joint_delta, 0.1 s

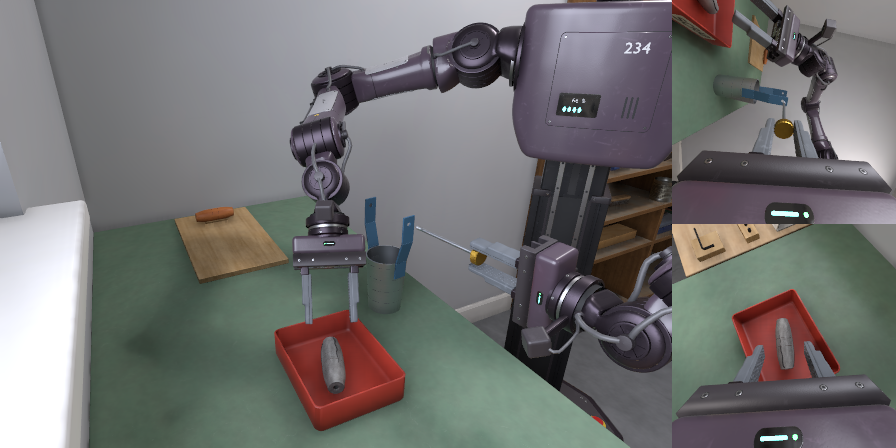R joints 28 74 -40 103 -46 -9 -106, 541 -326 870, 52 29 -81, 49 -87 0, 56. L joints 63 9 -72 51 -71 61 105, 460 -132 975, -50 -86 -1, 7 -6 100, 26. Torso joints 717. Base. Camera 1036 -80 1268, -82 -40 -41, -43 90 -1

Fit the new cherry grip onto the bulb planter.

R432619509553580540571500 L500500500500500500500474 B500500500
